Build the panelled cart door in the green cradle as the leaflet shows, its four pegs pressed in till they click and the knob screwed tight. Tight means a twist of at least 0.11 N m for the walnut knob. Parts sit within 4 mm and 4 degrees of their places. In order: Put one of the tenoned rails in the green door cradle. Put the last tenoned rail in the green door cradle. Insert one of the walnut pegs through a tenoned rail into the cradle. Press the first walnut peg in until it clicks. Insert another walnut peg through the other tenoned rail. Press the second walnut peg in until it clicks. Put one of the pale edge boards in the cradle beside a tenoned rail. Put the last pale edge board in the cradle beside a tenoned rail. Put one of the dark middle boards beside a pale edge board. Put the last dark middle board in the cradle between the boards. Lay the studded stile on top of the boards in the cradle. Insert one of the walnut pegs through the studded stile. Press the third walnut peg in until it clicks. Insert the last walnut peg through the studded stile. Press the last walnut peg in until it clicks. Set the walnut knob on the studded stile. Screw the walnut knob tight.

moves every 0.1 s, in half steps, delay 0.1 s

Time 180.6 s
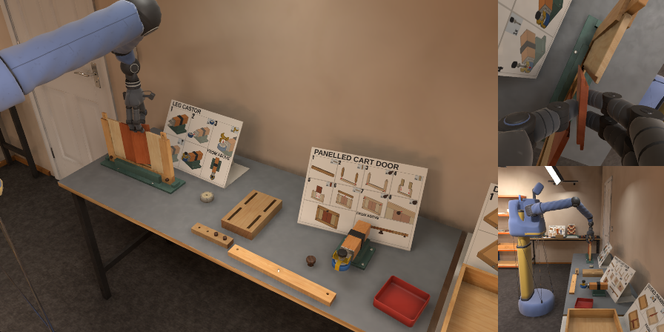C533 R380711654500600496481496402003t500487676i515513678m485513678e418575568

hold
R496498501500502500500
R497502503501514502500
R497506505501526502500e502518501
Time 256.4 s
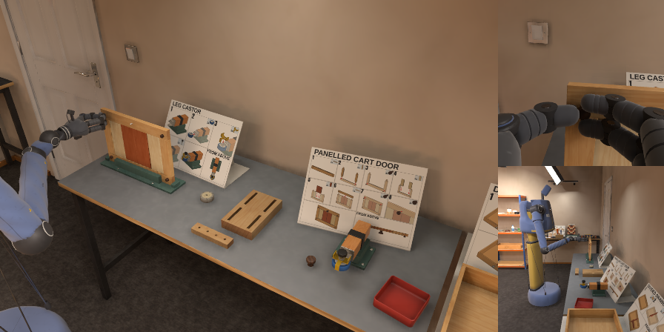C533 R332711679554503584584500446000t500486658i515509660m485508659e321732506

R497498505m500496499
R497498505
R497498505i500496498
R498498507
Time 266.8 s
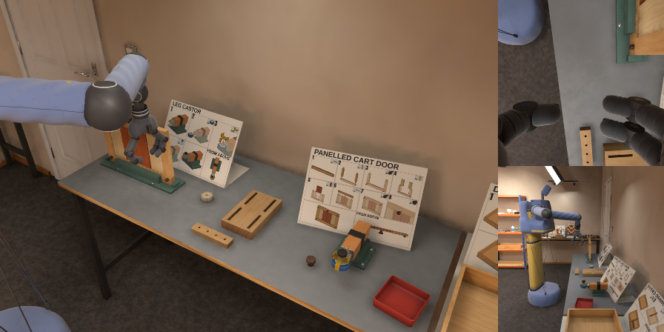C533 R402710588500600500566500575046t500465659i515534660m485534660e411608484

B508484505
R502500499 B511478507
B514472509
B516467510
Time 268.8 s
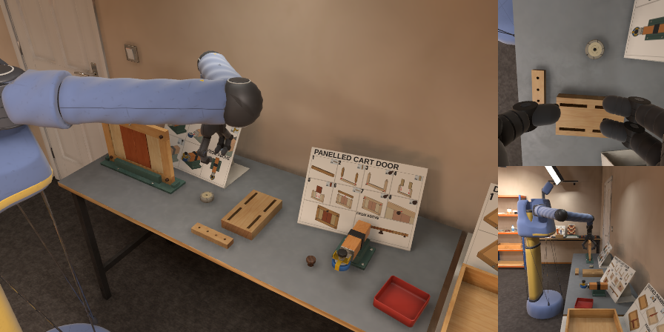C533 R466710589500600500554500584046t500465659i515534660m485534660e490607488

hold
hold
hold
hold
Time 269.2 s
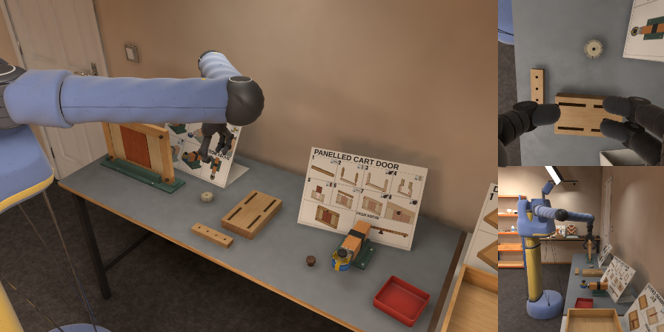C533 R466710590501600500554500584046t500465659i515534660m485534660e491607488

R534518467
R568536434
R585544414e502440420
R585542419e499438432
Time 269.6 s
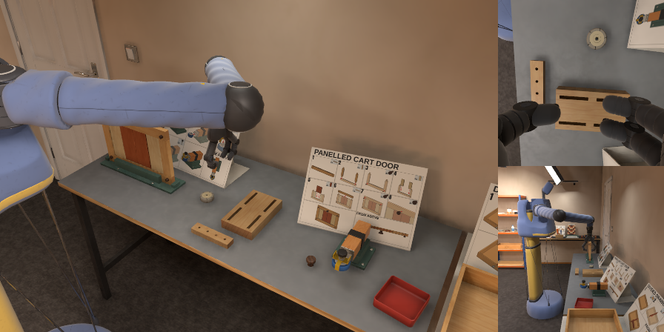C533 R474714583500600500554500584046t500465659i515534660m485534660e491609480

R592544415e494468423
R589548413e490510417
R585544419e493518433
R585544419e490518438
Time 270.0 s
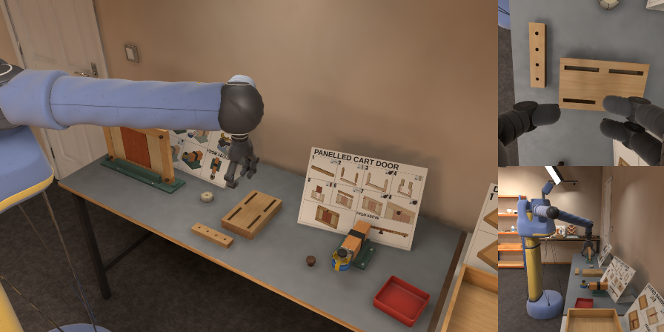C533 R492724566500600500554500584046t500465659i515534660m485534660e490602465

R583542421e490518445
R583542421e490514453
R581546420e489520457
R583542421e492518467
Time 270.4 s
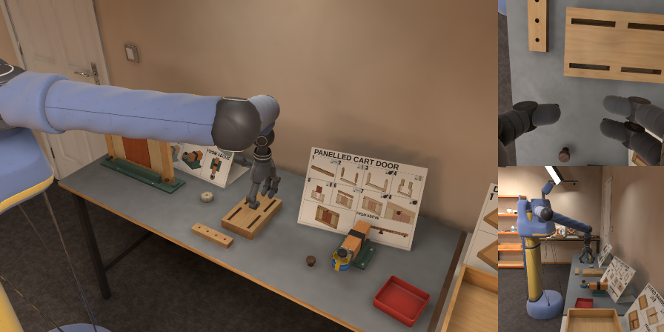C533 R511734549500600500554500584046t500465659i515534660m485534660e488605453

R583542421500502500500e492516473
R583542421e495516483
R583542421e497518488
R581544420e495520491
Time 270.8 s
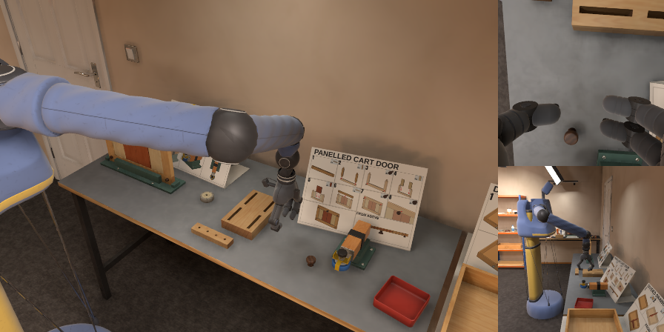C533 R532746530499600500555501584046t500465659i515534660m485534660e486609446

R583544419e498522501
R579538427e498520507
R545524453e501516510
R514504485
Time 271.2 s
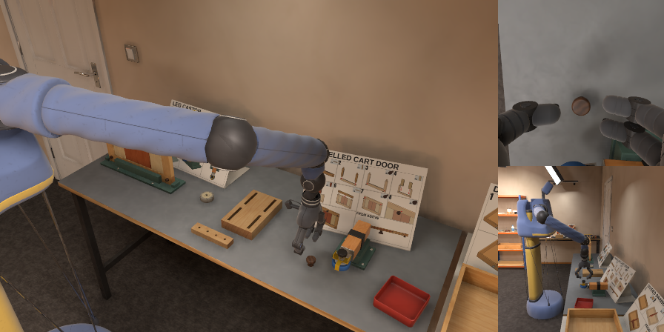C533 R549755514499600500555501584046t500465659i515534660m485534660e485612446

hold
R494494502
hold
hold
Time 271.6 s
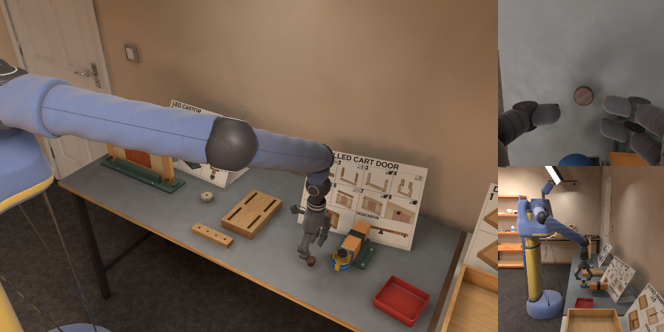C533 R550755513500600500555500584046t500465659i515534660m485534660e485612445

hold
R498496501
R498496501
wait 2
R498516501t500502500i500498500m500498500
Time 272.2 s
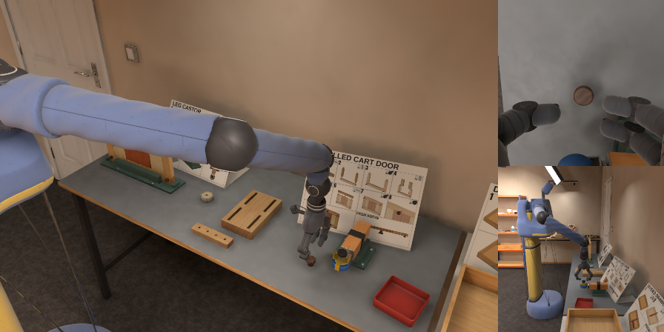C533 R550755513500600500555500584046t500465659i515534660m485534660e485612446

R498536501i500497499m500497499
R496548501i500498500m500498500
R499546502
R496544501
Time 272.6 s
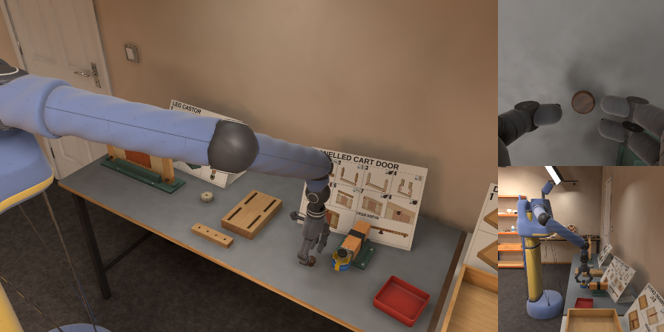C533 R550764513499600500555501584042t500467659i515532660m485532660e486616449

R496540499
R496522501
R498506501
hold
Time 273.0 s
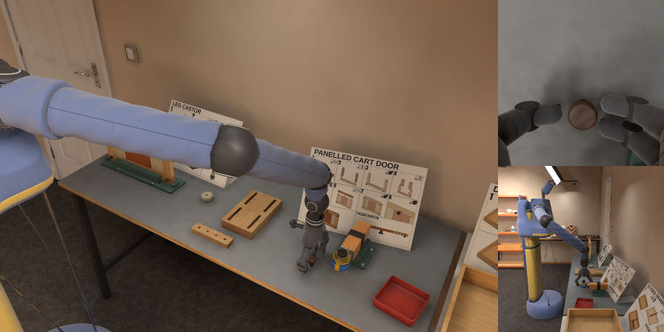C533 R550771514499600500555501584042t500467659i515532660m485532660e486620452

hold
hold
hold
R498494499
hold
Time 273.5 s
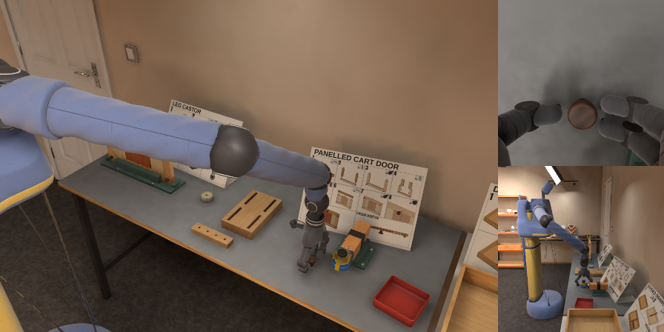C533 R550771514500600500555500584042t500467659i515532660m485532660e486620452

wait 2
Rt500506500i500495500m500495500
hold
Ri500495500m500495500
Rt500503500i500495500m500495500
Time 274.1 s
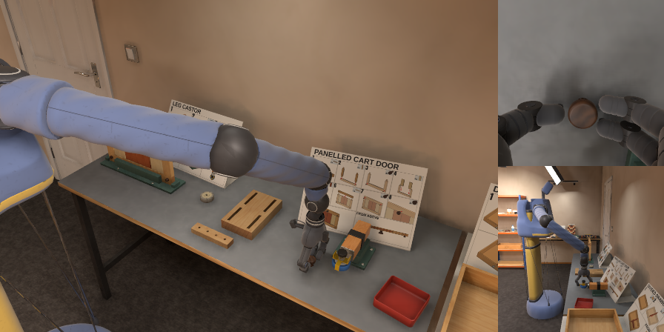C533 R550771514500600500555500584035t500471659i515528660m485528660e486620452

Ri500495500m500495500
Rt500502500i500495500m500495500
Rt500503500i500495500m500495500
Rt500498500i500501500m500495500
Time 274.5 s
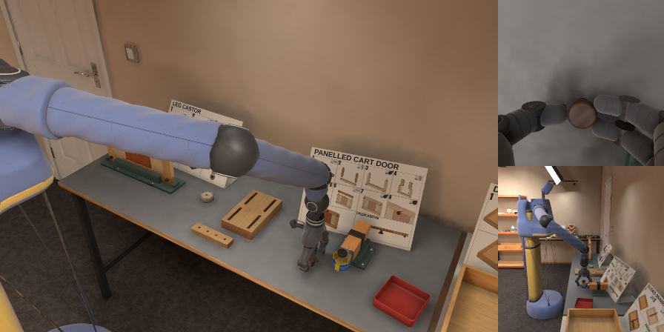C533 R550771514500600500555500584027t500474659i515523660m485523660e486620452

Rt500500499i500499499m500499499
Rt500503497i500497498m500498498
Rt500506497i500496498
Rt500504499i500497499
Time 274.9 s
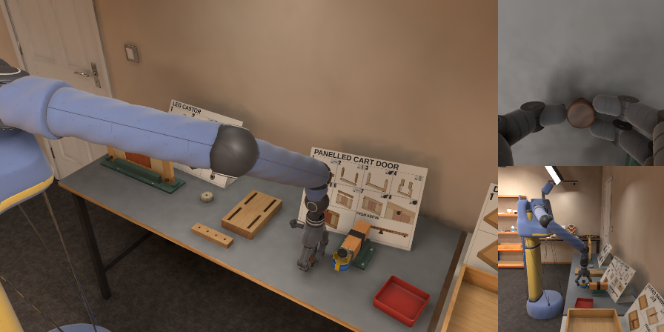C533 R550771514500600500555500584026t500473658i515522660m485521660e486620452

hold
Rt500503499i500497499
Rt500505499i500495499m500496499
hold
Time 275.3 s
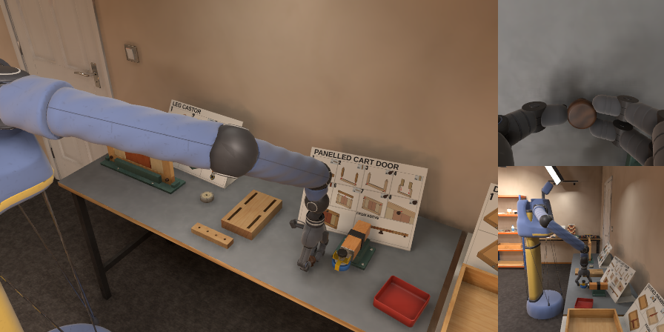C533 R550771514500600500555500584024t500474658i515522660m485521659e486620452

hold
R498480501t500505498i500495498m500496499
R498464501e499486498
R498458499i500494498e501484498
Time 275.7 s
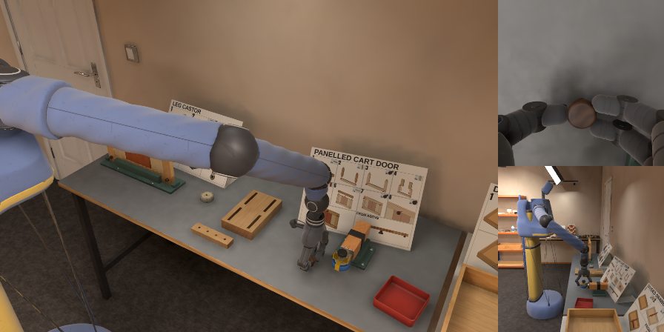C533 R550770514500600500555500584024t500475658i515522660m485521660e486620451

R496462499t500506498m500495498e499484498
R496474501e501498504
R496488501500500500500e503504510
hold
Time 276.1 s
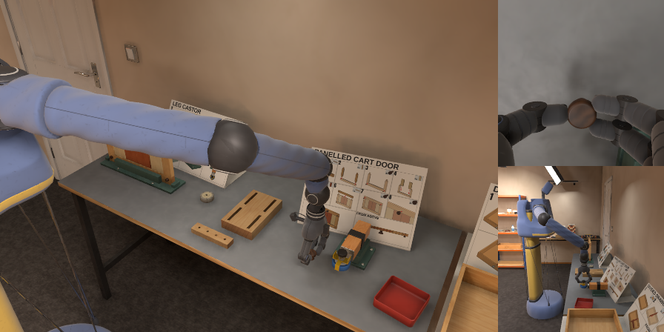C533 R550763514500600500555500584023t500475659i515521660m485520660e486616449

Rt500506497i500494497
R498496499
B499509499
B496524498
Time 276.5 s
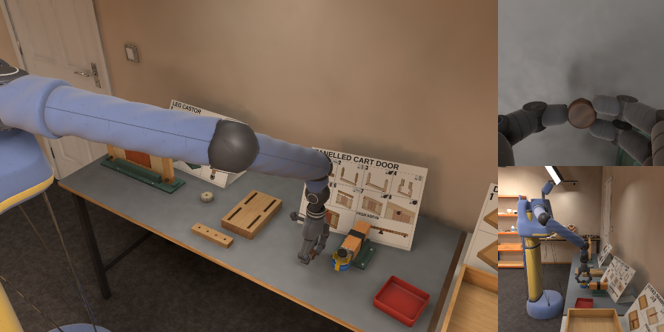C533 R550763514500600500555500584023t500475658i515521660m485520660e486616449

B494536497
B494539496
B496532496
B497517499
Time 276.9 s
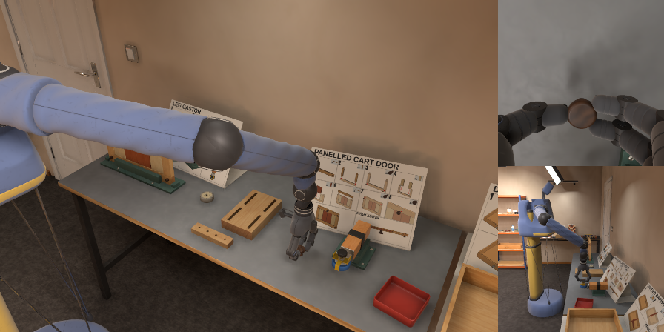C533 R539762519500600500555500583023t500475658i515521660m485520660e474615453

hold
hold
hold
hold
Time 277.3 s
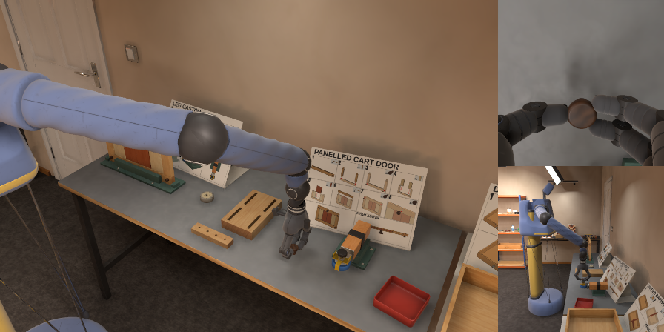C533 R536764520500600500555500583023t500475658i515521660m485520660e471616457

hold
hold
hold
hold
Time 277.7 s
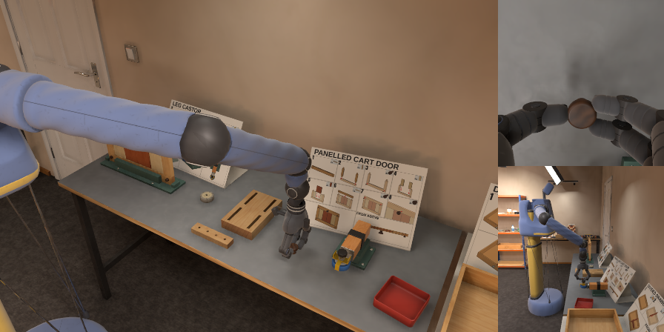C533 R535762521500600500555500583023t500475658i515521660m485520660e470615456

hold
hold
R450478529513508502500
R405464561524518505500
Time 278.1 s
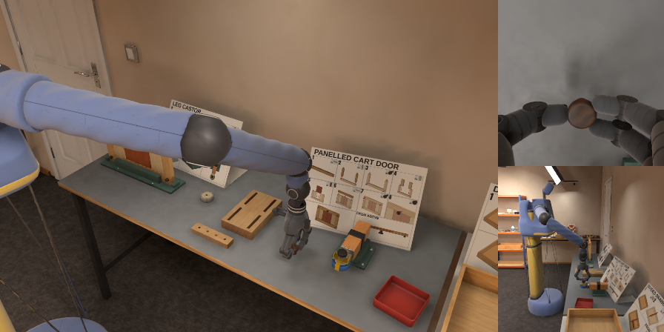C533 R536763520500600500555500583023t500475658i515521660m485520660e471616456

R387456571529522506500e476492426
R389458575531522506500e476492432
R389460575533522507500e474496433
R390460574534522509500e473498437
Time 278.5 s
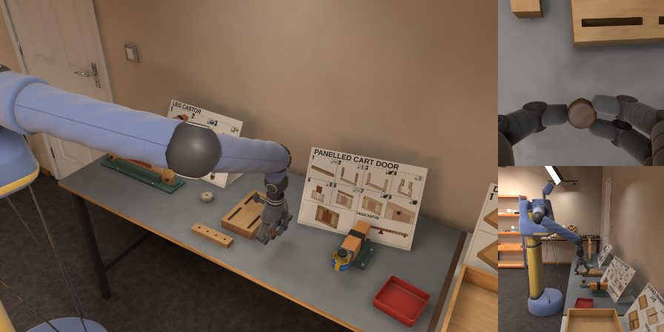C533 R515756534498598519567487573023t500475658i515521660m485520660e466613440

R389460575534522509500e475498445
R389458575533520507500
R388454573533520507500
R388452573534522509500
